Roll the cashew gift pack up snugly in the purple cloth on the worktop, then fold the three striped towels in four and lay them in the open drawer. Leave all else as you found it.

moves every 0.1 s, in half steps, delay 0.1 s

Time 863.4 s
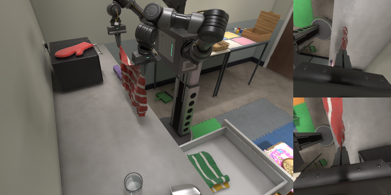C539 R461615533507599485409500458002e459547608 L501615445493599516409500458002e569551428

R549506527505500497500 L554506514497500495500
R555508531506500499500 L562506516497500495500
R559508533508500498500 L566508516498500492500
R560508535507500496500 L569508517498500492500
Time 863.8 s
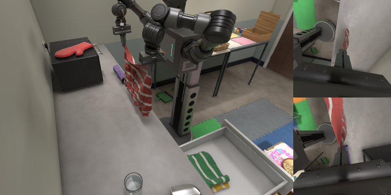C539 R470616538508599488409502458002e459547610 L511616448496599514409502458002e576551426

R562508534507500496500e504494512 L569510517498502492500e542504495
R559508533507500496500e504494509 L568508516496500493500
R559508533507498496500e504494504 L569508517498500492500
R558510532507498496500e502498504 L566510516498500492500
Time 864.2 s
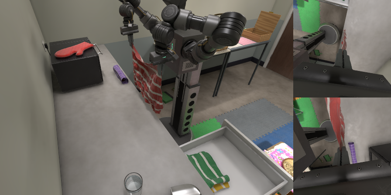C539 R481618545510599493409506458002e459546613 L525618451501599512409506459002e585553425

R549518527507500496500 L556518515498502492500
R540528523507500496500 L543530510
R523546515 L526546507499500494500
R510560506503500496500 L511558504
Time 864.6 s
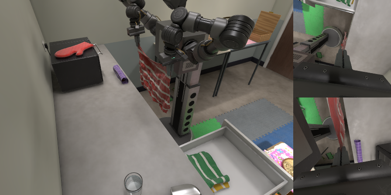C539 R492621551511599498410509458002e459546612 L537622454505599510409509459002e592556423

R503568501503500496500 L503566501500500496500
R500568500503500496500 L501568502500500496500
R503568501503500496500 L503568501
R503566501 L503566501501500497500e480526483
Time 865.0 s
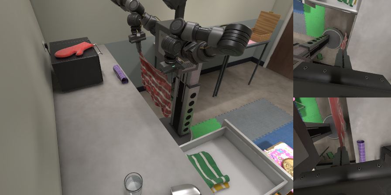C539 R493634551513599500410512458002e453553607 L538634454509599510410512459002e589562419

R495558498502500499500 L494558496e475520490
R481548494502500499500 L480548492501500497500
R461532484e488522490 L461530484499500498500
R446518477 L446516477
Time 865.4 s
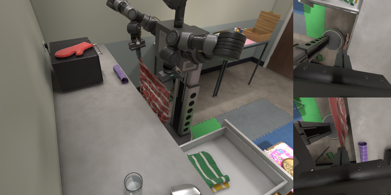C539 R493645551514599501410514458002e449561602 L538645454510599511410514459002e584566416

R438510475 L440510474
R438508473501500502500 L439510472
R438508470 L439508472497500499500
R438508470 L438508470
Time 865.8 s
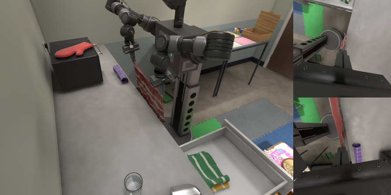C539 R481649546515599502411514458002e447564601 L526649449511599510410514459002e574566416

R439510472501502502500 L438508470e451494513
R440512474 L439512472498500501500e453496512
R440518474501500502500 L440516474497500504500e453500512
R442522473499500503500 L443522475
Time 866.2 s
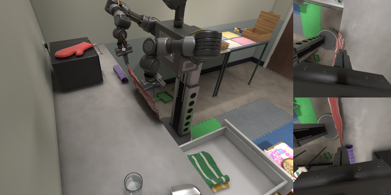C539 R469651540514599502410514458002e446567598 L513651443511599509410514459002e563566419

R442526473498500505500 L444526472497500504500
R442526473e500512478 L442526473497500504500
R443526475 L442526473
R443526475497500504500 L443526475500500504500
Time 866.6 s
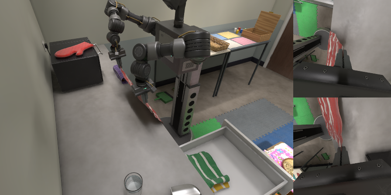C539 R457656535512599502410512458002e446570594 L502656437509599508410512459002e554568420

R443528475 L445528474
R443528475 L443528475499500503500
R444528472499500503500 L442526473
R442526473 L442526473e450530511
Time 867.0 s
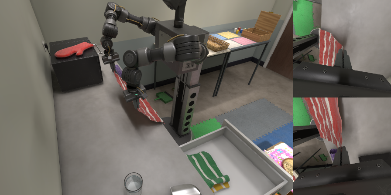C539 R445661530511599501410510458002e445574589 L490661432508599508409510459002e544572422

R443528475 L443526475499498503500
R443526475499502503500 L443526475497498504500
R443524475500502504500 L442524473497500504500
R442520473498500505500 L442522473496500504500
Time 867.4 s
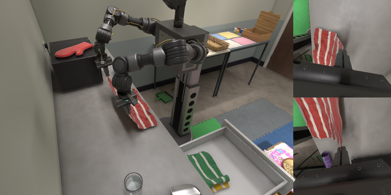C539 R434667524510599501410509458002e446579581 L479667427506600507410509458002e534577425

R439520472497500508500 L439520472495500507500
R439518472495500509500 L440518474495500509500e460534518
R447516475495500509500 L448514476497500508500e465536515
R456512479497500508500 L456512479496500506500e470528517
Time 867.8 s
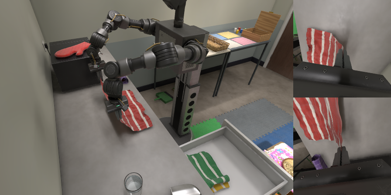C539 R422671519506600499409505458002e448584573 L467671421503600505409504458002e524583430

R466508486498502505500 L465508484498500505500e475518517
R477506489497502504500 L477506489497500504500e484510512
R487504495 L488502495
hold
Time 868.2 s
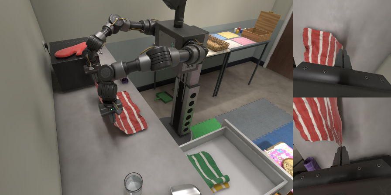C539 R415673516502600497409501458002e450588568 L460673418499600504409501458002e519588433

R500498500
hold
L500500500
hold
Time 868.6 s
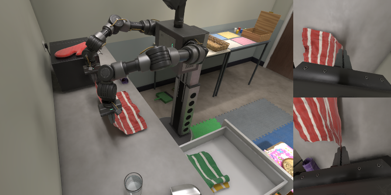C539 R414673515502600497409500458002e450589567 L459673418499600503409500458002e518588433

hold
hold
R505500502499500503500 L505500502499500503500
R513500505500500504500 L511500504497498504500
R522500505499500507500 L520500504496498506500
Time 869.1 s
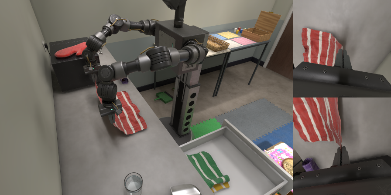C539 R414673515501600496409499458002e450589568 L459674418498600502409499458002e519588433

R529500506500500509500 L525500506495500507500
R536500509498500510500e488476535 L531500505494500510500
R543502510497500513500 L535500507492500511500
R545502509495500513500 L538502508492500511500
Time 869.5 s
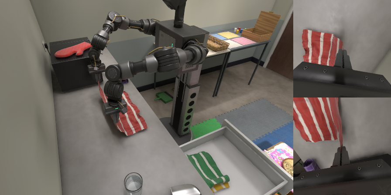C539 R420674516494600496409493458002e448585573 L464674419493600498410493458002e527586427

R545502509495500513500 L538502510493500512500
R544504512494500514500 L539506512492500515500
R542508513493500517500 L539508512492500515500
R541508511493500517500 L540510514492500515500
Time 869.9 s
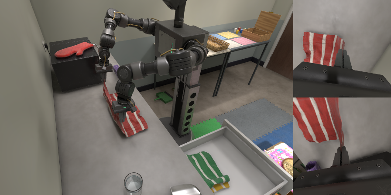C539 R429674518484598492411482459002e446582580 L472675421483598493411482459002e539585419

R541510511493500517500 L540510514493500517500
R542512513493500517500 L540512514493500517500e563524469
R539512512493500517500e504494496 L539512512493500517500e556528473
R537516513494500514500e507496488 L538516515494500514500
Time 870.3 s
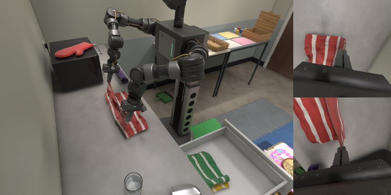C539 R437677521472595487414469460002e445581582 L480677423472595487414470460002e551588413

R536522514495500512500 L537520515495500512500
R534526514495500509500 L534526514495500512500
R532526515495500509500 L532528515496500511500
R534530514495500509500 L532530515495500509500
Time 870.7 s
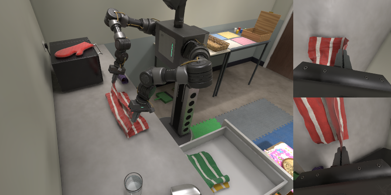C539 R444681523465592483416461461002e446582579 L487681426464592484417461461002e560593409

R534532514496500511500 L534530514495500509500
R531534514498500510500 L531532514495500509500
R528534511497500508500 L529534513497500508500
R528536511496500506500 L526538512496502506500
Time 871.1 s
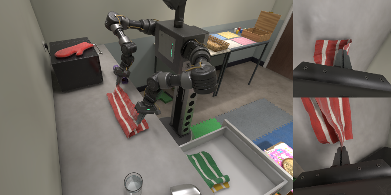C539 R450686526459590481419455462002e447586574 L493686429459589481419455462002e565598407

R526538512496500506500 L524538513496500506500
R524538513497500508500 L524538513497500508500
R523538511497500508500 L523538511497500508500e528546493
R520536508496500506500 L520536508496500506500e522546496
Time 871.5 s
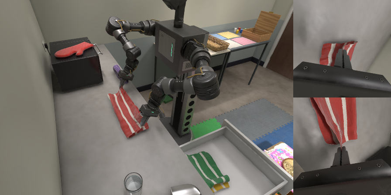C539 R456695528455587479421450463002e449592567 L498695431455587479421450463002e568605406

R516530505498500505500 L514530506498500505500e516530497
R512524505 L510522506e513520498
R504516504499500503500 L507516505499500503500
R502508504
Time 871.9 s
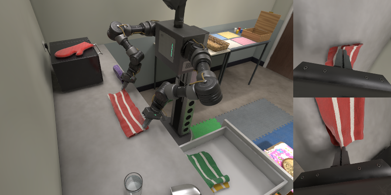C539 R459700529452585478423448464002e452598562 L501700432452585478423448464002e572611405

L503502501
hold
hold
hold
R500500500500500500522 L498500501500500500522
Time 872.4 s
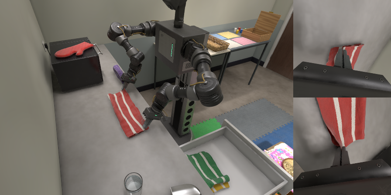C539 R459701530452585478423447464002e452599561 L502701432452585478423447464002e573613405

hold
hold
hold
hold
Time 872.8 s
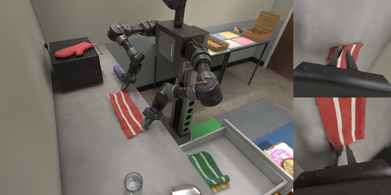C539 R459701529452585478423447464024e452599561 L501701433452585478423447464024e573613405

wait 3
L502498499
R498498505 L503498496
R495498509 L505498491
R495498512 L505498488
R495498516e496492506 L508498485
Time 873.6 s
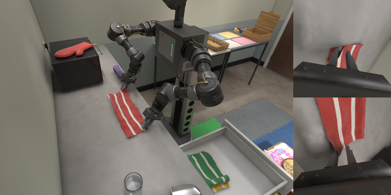C539 R459701530452585478423447464024e452599562 L502701432452585478423447464024e574613405

R492498520 L508498480
R492494520 L510494479
R494492519 L511490481
R496484515 L507484488
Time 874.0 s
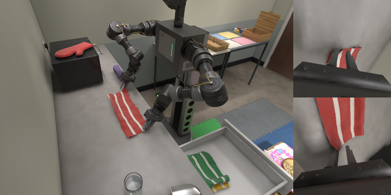C539 R457701534452585478423447464024e451598564 L503701428452585478423447464024e579613404

R497480513 L507480492
R499476507 L507476496
R501476506 L507474496
R501476506 L505476497
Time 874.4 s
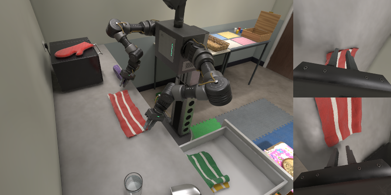C539 R457697536452585478423447464024e450594566 L505697426452585478423447464024e583611404

R501478506 L504480498
R500484504 L504484498
R499488503 L501488497
R501492502 L502492499
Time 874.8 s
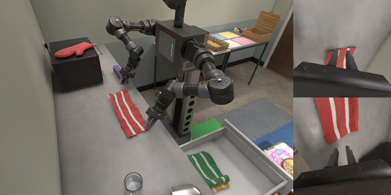C539 R457693537452585478423447464024e450590567 L506693426452585478423447464024e585609404

R501496502
L500498500
hold
hold
R502494504501500497500 L497496504498504496540
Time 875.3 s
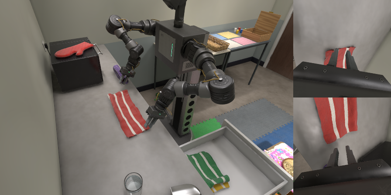C539 R457692537452585478423447464024e450589567 L506692425452585478423447464024e585609404

R503488505503498496500 L495490509499508494540
R503480510504496494500 L491482513499514489540
R502476513505494493500 L488478517499518485540
R503466516508494489500 L484472521497522481540
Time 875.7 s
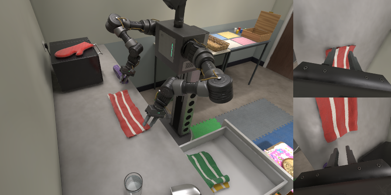C539 R457690538454586479422450462024e449587570 L505690427454587480419450469047e583607404

R505462520511492486500 L481466525497526479539
R505458520511492486500 L479464526497528477500e435452512
R504458522511490486500 L482464527497528475500e436450514
R504458522511490486500 L482464527497528477500e439454517
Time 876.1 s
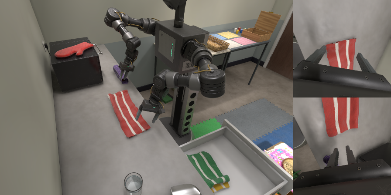C539 R458682542463591482421459455024e446580580 L502684431464592486409462484100e572600406

R503460525511490486500 L480466528497528477500e440460518
R503464534510490488500 L477476531497530481500e443468519
R500468545510488488500 L475482535497532484500e442472522
R497472553508486489500 L472490538497534486500e444478521
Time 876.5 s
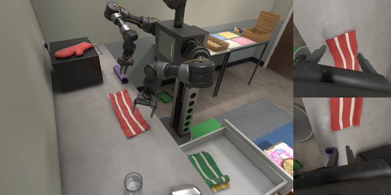C539 R459674547472595487421469447024e445573592 L498678437476596490403476504100e560592409

R497474557508486489500 L469492542498536487500e443482524
R495474558508486489500 L469494542499536489500
R495474558508486489500e502480577 L471494541497536490500
R497474557508486489500 L470496539497536490500
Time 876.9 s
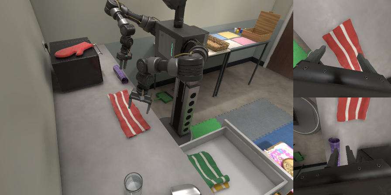C539 R458669556479597490424477439024e444569607 L493676444482598493404484525100e549588414

R497474557509486491500 L470496539497536490500
R496476560509486491500 L469496542499536489500
R495478563507486492500 L469498542499536489500
R494484565506486490500 L468502543500536491500
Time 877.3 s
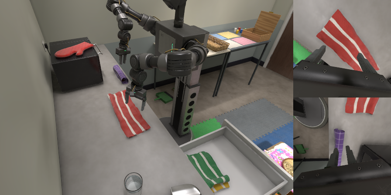C539 R457664569488599494430487430024e445566623 L486675453488599495414492551100e538585419

R495488567505486493500 L467506545500536491500
R494492570505484493500 L465510546501536493500
R495494572505484493500 L463512547501536493500e447498542
R495494572504484494500 L463512547501536493500
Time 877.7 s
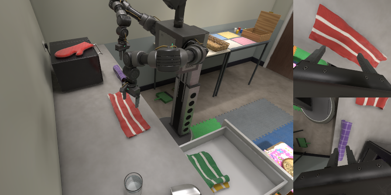C539 R456661583493600497437493422024e447567639 L479676462494600498429497571100e527585427

R494494570504484494500e525512577 L462510545502534495500
R495496563504486496500 L468510540502530495500
R496496551504490496500 L474508533500526496500
R498496537503492496500 L483506524500520496500
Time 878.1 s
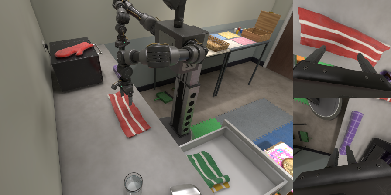C539 R455660595498600498445497417024e451570655 L473678470497600499446499584100e517586435

R497496526501494497500 L487506515501514497500
R498498514502496499500 L493504508502508499500
hold
hold
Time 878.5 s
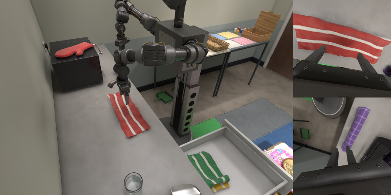C539 R455659603500600499450500414024e454572661 L469680474500600500457500591100e513586439

hold
hold
L501506502
L501514502
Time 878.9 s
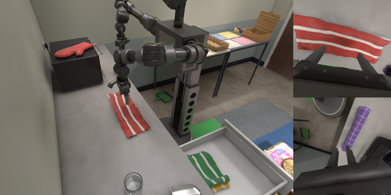C539 R455659603500600500450500413024e453572661 L469680475500600500458500591100e513586439

L500524500
L499530498
L500538500
L502546499
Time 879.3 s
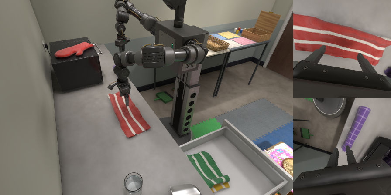C539 R455659603500600500450500414024e453572661 L469683475500600500458500591100e512589439

L500550500
L500550500
L500550500
L502550499
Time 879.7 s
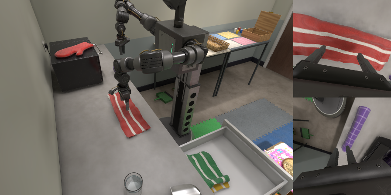C539 R455659603500600500450500414024e453572661 L469693475500600500458500591100e511596439

L500544500e490528507
L500536500e491518509
L500526500e496514502
L500518500
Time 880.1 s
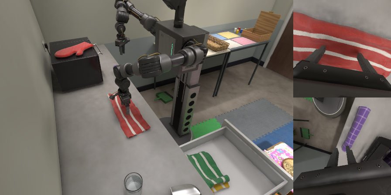C539 R455659603500600500450500414024e453572661 L469702475500600500458500591100e509602440

L500510500
hold
hold
hold
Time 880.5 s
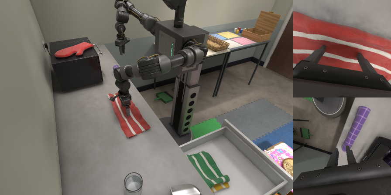C539 R455659603500600500450500414024e453572661 L469705475500600500458500591100e509604440

L500500500
L500502500
L502506499
L502508499
L500506500
